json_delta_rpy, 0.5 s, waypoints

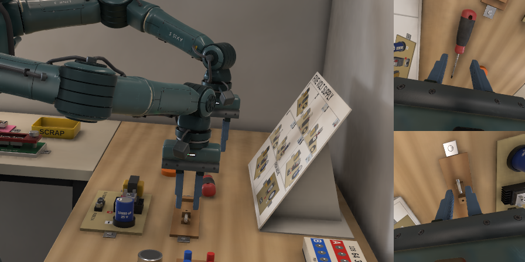R 525 -111 871, -1 0 -100, -100 9 1, 23. L 590 131 920, 0 0 -100, -100 3 0, 44. Base. Camera 425 -1329 1346, 8 96 -26, 99 -7 7

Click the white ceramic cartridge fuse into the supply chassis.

{"right": {"position": {"x": -0.9, "y": -1.1, "z": -10.6}, "rotation": {"roll": 0.1, "pitch": -0.4, "yaw": 0.2}, "grip": 0.13}, "left": {"position": {"x": 0.0, "y": 0.0, "z": -0.1}, "rotation": {"roll": 0.0, "pitch": 0.1, "yaw": -0.2}}, "base": {"forward": -0.1, "left": 0.0, "turn_left": 0.0}}
